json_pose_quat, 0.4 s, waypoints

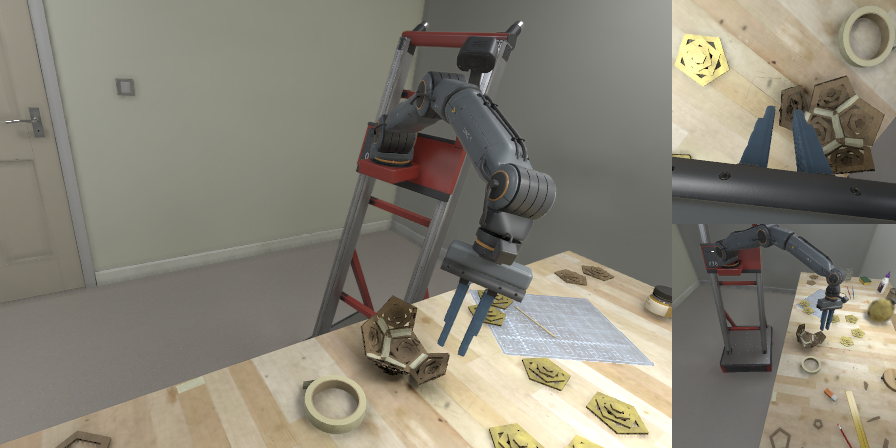R 586 605 95, 23 -6 -97, 31 -94 13, 24. Camera 1121 815 521, -66 -64 -39, -72 69 8
{"arm": {"position": [0.586, 0.605, 0.095], "rotation": [0.048, 0.979, 0.164, 0.110], "gripper": 0.024}}

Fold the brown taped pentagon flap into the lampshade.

{"arm": {"position": [0.593, 0.603, 0.058], "rotation": [0.048, 0.978, 0.168, 0.114]}}
